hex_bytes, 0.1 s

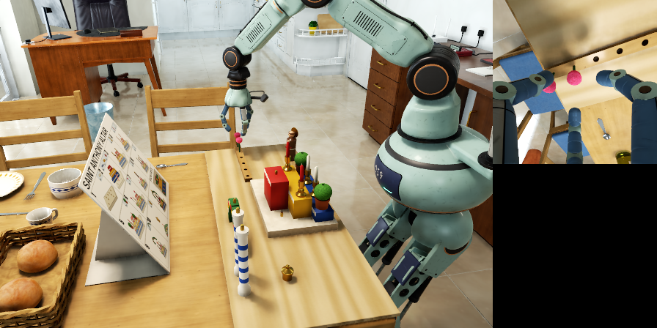R -36 544 1296, 0 100 -1, -64 -1 -77, 59, tips 0 -37 147, 33 19 147, -33 19 147. Base. Camera 663, -1 47 88, 100 2 0

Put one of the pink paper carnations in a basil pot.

7FF7F580580380080C95A800800800800800800800800800800800800
